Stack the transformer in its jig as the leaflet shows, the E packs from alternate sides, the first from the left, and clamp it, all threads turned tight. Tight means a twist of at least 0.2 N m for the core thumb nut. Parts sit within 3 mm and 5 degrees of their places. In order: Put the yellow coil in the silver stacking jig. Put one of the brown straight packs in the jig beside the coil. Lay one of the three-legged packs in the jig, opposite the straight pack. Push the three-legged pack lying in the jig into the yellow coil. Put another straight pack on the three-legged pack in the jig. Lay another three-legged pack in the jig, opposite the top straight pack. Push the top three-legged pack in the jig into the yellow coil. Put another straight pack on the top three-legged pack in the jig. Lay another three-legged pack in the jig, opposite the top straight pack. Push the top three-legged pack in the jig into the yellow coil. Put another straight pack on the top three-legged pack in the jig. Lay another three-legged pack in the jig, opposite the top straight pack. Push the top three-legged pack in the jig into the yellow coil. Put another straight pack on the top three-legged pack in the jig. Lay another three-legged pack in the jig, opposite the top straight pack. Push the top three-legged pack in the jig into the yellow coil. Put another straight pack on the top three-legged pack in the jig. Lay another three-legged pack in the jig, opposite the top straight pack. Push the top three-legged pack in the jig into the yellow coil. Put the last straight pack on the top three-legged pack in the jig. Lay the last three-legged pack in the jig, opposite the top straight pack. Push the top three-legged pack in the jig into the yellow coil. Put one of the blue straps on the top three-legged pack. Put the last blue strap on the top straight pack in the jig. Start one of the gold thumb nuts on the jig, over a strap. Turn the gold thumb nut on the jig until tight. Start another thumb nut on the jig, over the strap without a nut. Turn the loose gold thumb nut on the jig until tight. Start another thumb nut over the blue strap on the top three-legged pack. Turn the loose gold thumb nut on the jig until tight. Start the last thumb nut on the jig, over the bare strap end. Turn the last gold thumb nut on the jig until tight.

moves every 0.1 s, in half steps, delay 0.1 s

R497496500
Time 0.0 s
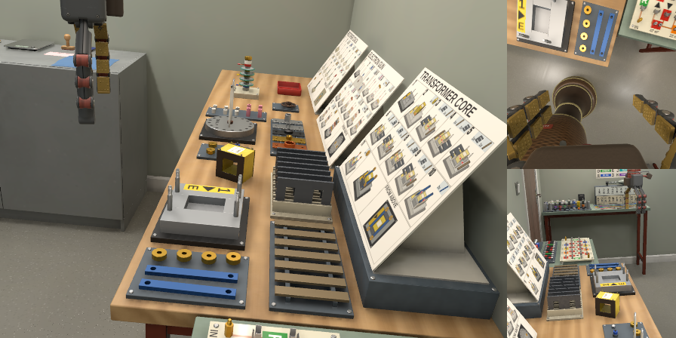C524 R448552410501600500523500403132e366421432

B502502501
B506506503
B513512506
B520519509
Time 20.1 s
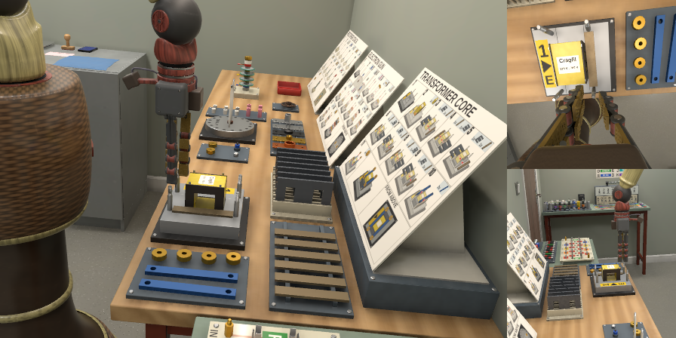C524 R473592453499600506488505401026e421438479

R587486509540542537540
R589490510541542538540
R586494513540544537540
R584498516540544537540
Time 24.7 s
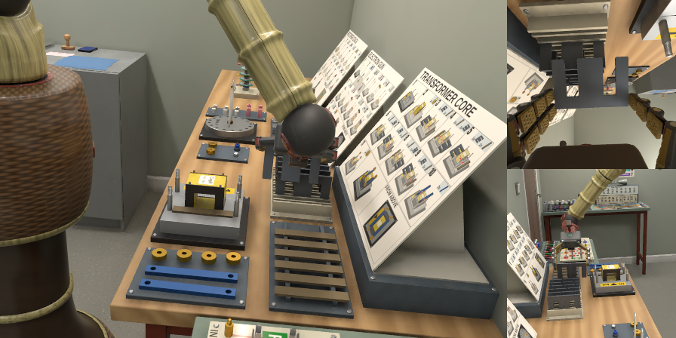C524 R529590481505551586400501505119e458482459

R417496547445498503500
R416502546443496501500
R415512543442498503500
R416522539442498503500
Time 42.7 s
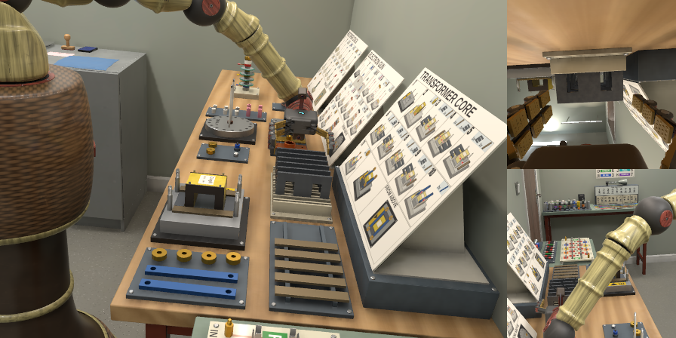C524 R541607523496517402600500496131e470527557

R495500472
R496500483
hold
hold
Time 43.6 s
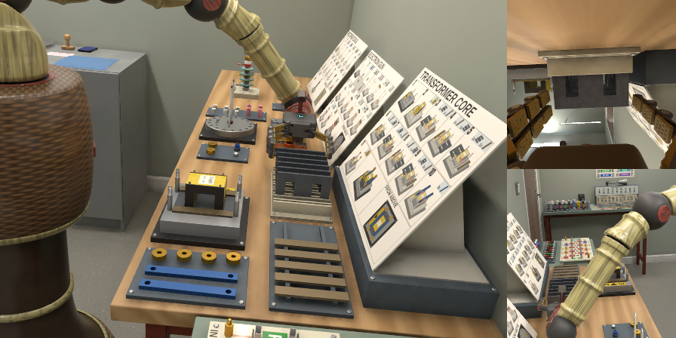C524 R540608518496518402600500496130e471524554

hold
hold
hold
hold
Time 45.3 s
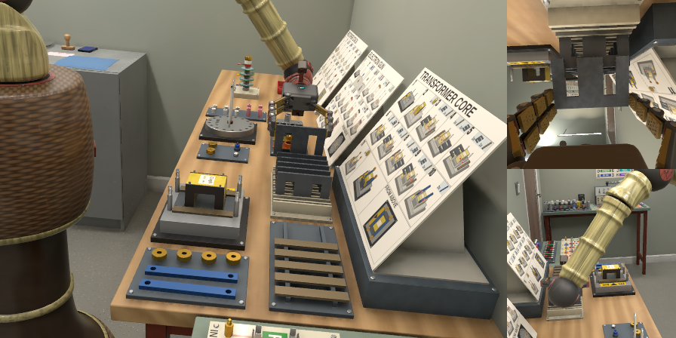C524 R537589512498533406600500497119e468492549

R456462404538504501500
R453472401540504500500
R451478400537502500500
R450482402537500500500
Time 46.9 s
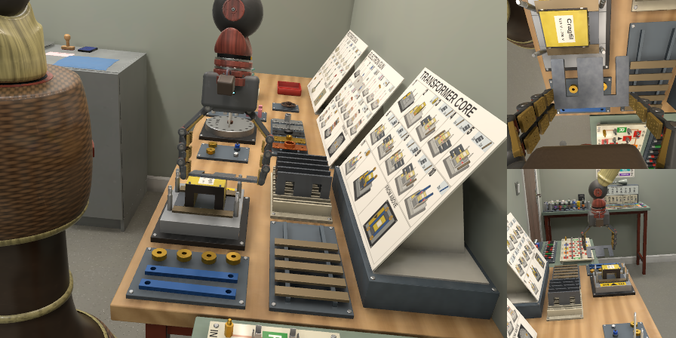C524 R494589434499599485600500496119e435440475

R459586483535500499500
R474582512531500498500
R485566529525500498500
R493534526515500497500
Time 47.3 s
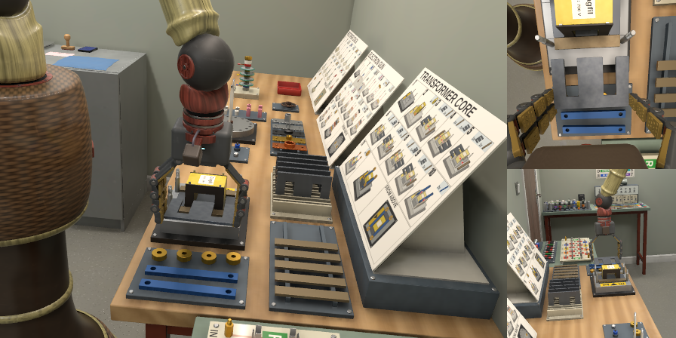C524 R486607428500599511600500496119e437452458

hold
Re512502492
hold
R497496500502500501500
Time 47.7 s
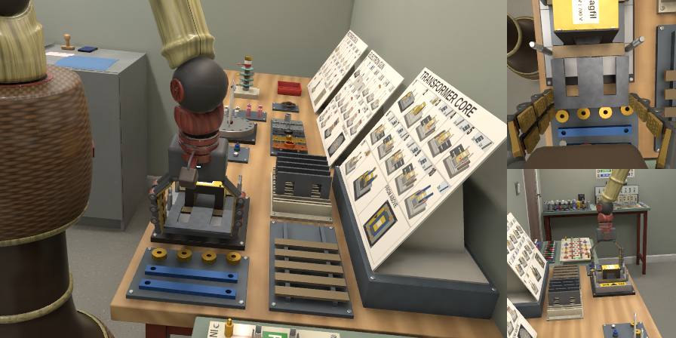C524 R486612431501599517600499496119e439456455

hold
hold
hold
hold
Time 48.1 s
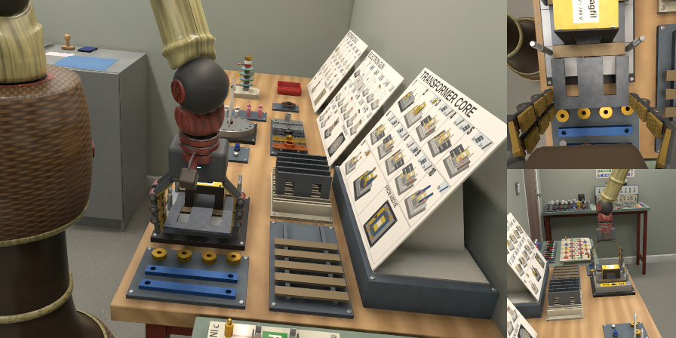C524 R486612431501598518600500496119e439456454

R497496503
R496496505
hold
hold
hold
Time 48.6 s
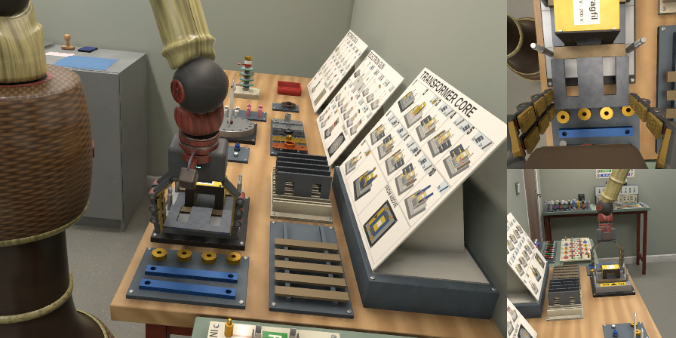C524 R485612432501598518600500496119e439456455

R497500510498500499500
R497506519497500497500
R498504527
R499498528
R500496531
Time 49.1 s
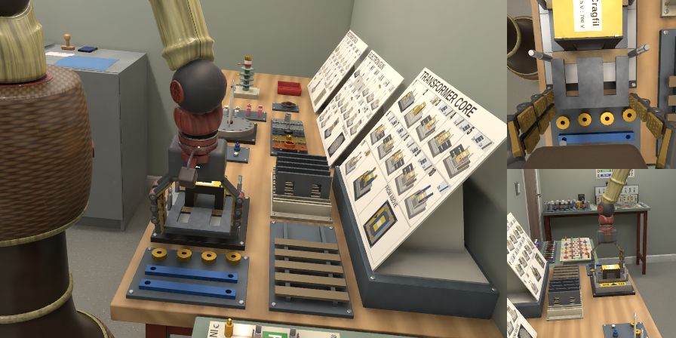C524 R485614435502599516600499496119e440456456

R497496534
R499496538
R497496537500498500510
R498496524
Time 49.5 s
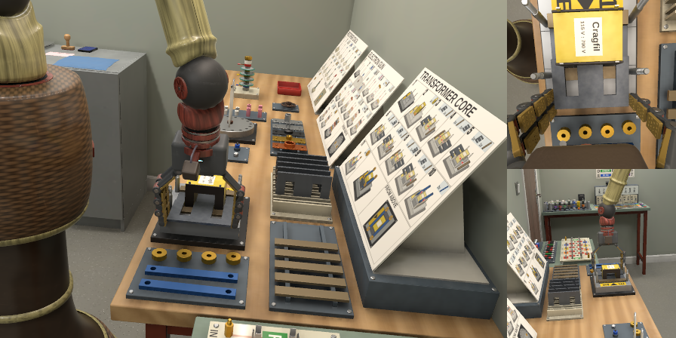C524 R486614442502599516600499495119e441454460

hold
hold
hold
hold
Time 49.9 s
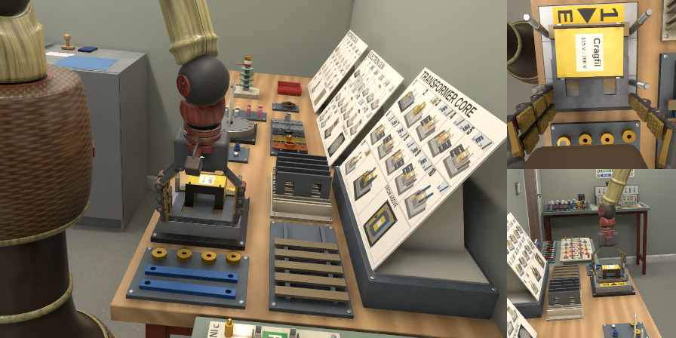C524 R486614445502599516600499496122e442454462

hold
hold
hold
hold
R497486495490494499470
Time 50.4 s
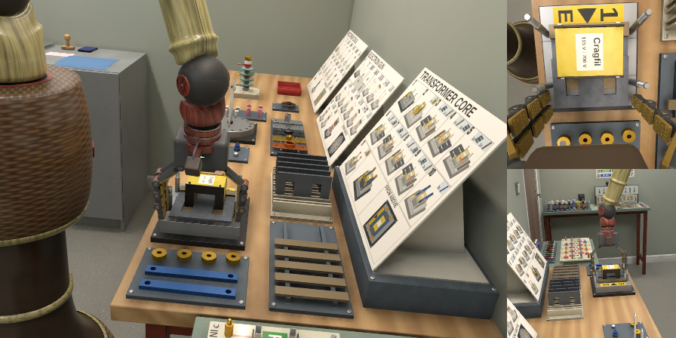C524 R486614445501599516600499496129e442454462

R498476487483488498500
R500470482477486499500
R500476476479486500500
R498488469486490501500
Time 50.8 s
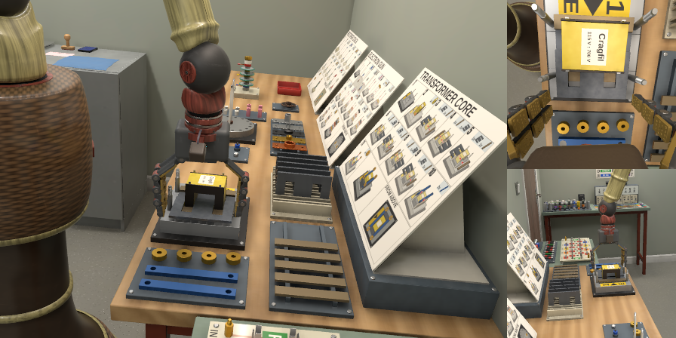C524 R486610442501600504600499505128e440450465

R496500465
R497514473498500499500
R498520493
R498514524
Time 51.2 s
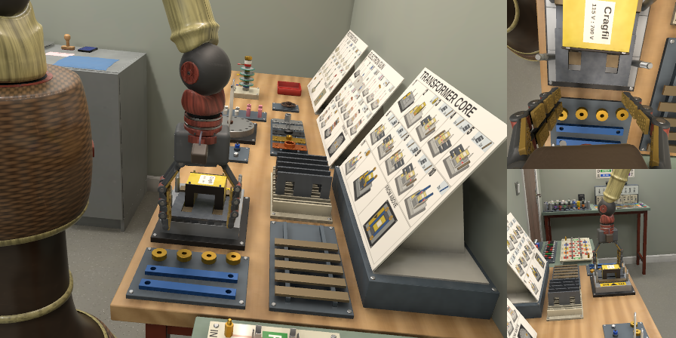C524 R486612436501600500600499508100e440451464

R499500547
R498494548
R498496536
R499498520
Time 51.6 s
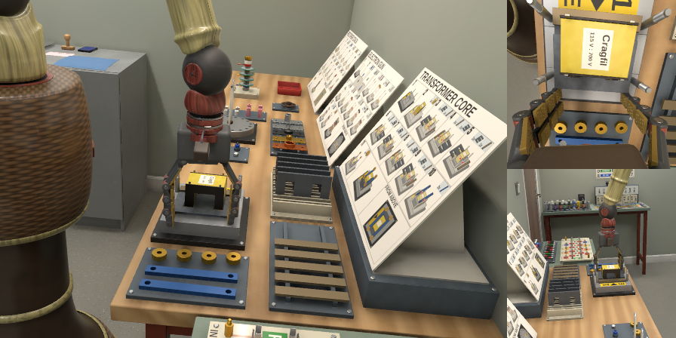C524 R486613444501600500600499508099e442451467

R498498509
hold
R497496503
hold
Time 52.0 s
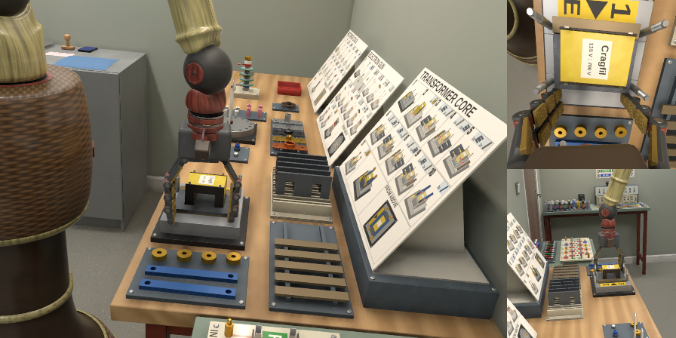C524 R486613445501600500600499508099e443451469

hold
hold
R497458495
R496420489500504500490
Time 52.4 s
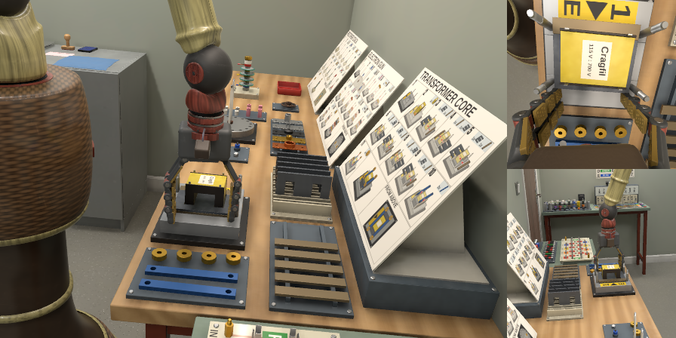C524 R486613446501600500600499508099e443451469

R505402488500516500460
R512414495500532500460
R536438494501550498460
R555466492501564498460
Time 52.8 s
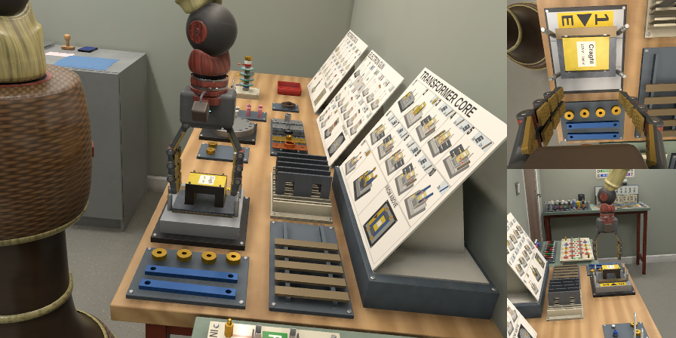C524 R488595444502600500600498492090e434441473

R566490491503570500460
R567500492501570498460
R565508492501570498460
R562512492501572498464
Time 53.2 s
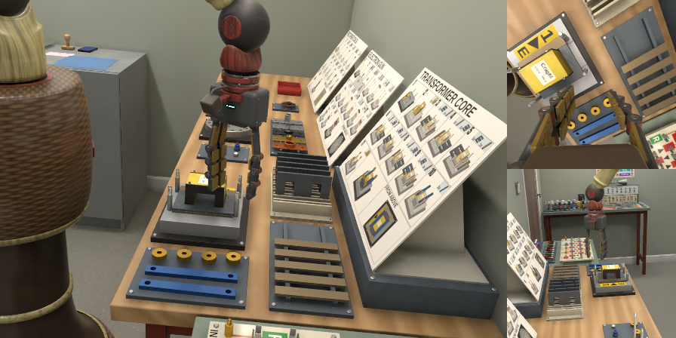C524 R502593442502600500583498445055e439444473

R557520491500572497500
R555530494500570497500
R549540495501570496500
R541548495501572496500
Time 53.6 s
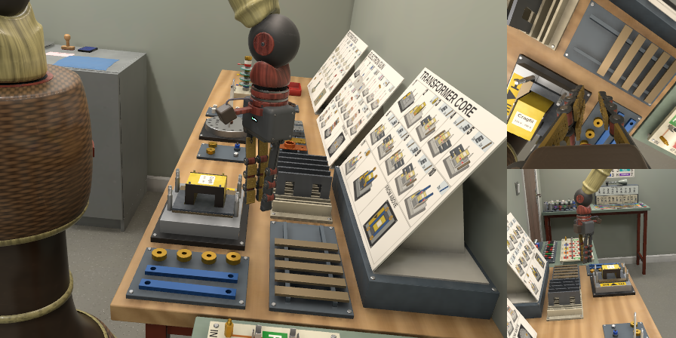C524 R515599440503600500546499411024e447452471

R528554495500572497500
R517556499501566498500
R506536500501542498500
R499510502500516497500
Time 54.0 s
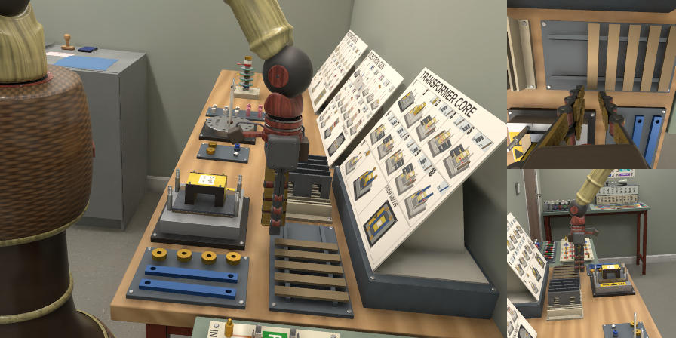C524 R521611439504600500499500400024e454462469

R497494500
hold
hold
hold
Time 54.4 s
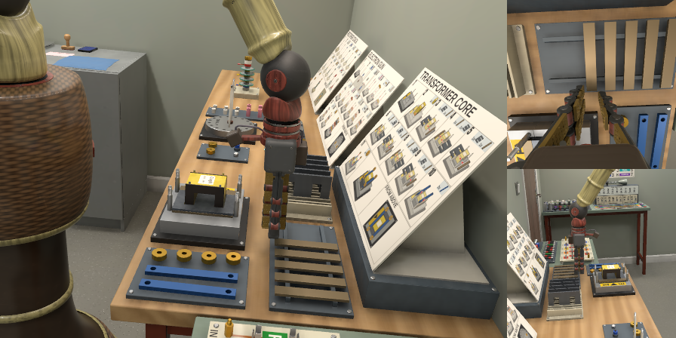C524 R521611439505600499496500400024e454463469

hold
R500496500
hold
hold
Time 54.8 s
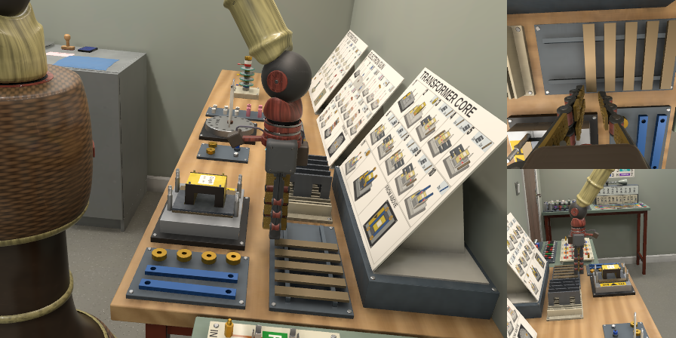C524 R521612438505600499496500400024e454464469

hold
R497510500
R497520500
R496524502
R497516500
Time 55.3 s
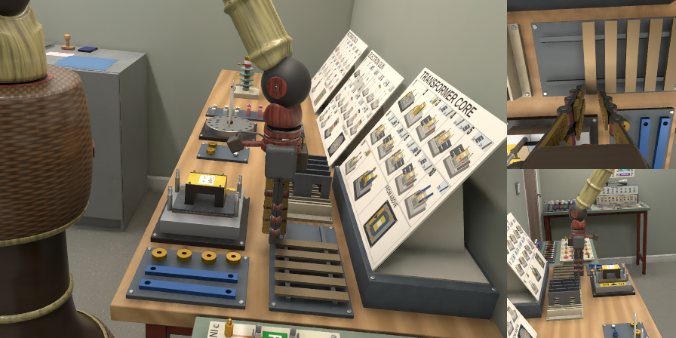C524 R521615438504600499496500400024e455465468

R497508500
hold
hold
R497496503500500500476
hold
